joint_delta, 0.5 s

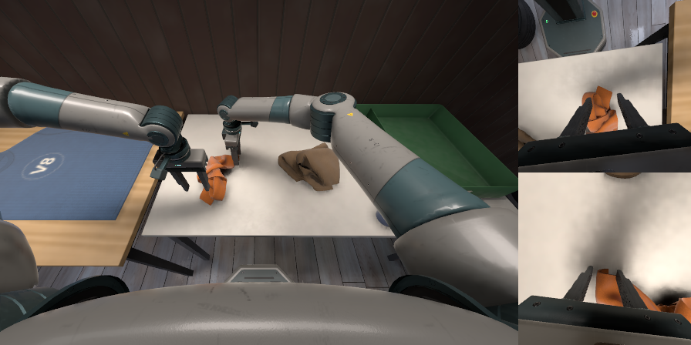R joints 81 -3 -102 61 88 -75 -20, 655 103 14, 0 0 -100, -100 7 0, 56. L joints 100 47 -113 135 -96 74 -92, 431 214 124, 0 0 -100, -1 100 0, 60. Torso joints 701. Base. Head 0 54. Camera 128 2 636, 58 0 -82, 0 -100 0

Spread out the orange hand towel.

R501500501502498498502501 L500500500500501500500500 B500500500
